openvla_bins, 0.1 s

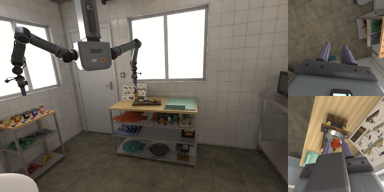R -124 -180 2082, 7 97 25, -37 -20 91, 34. L -1075 -17 1311, 7 97 25, -66 -14 73, 40. Base. Camera 655, -7 -97 -25

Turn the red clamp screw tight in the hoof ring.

128 128 128 128 126 127 55 128 128 128 128 128 128 109 128 128 128
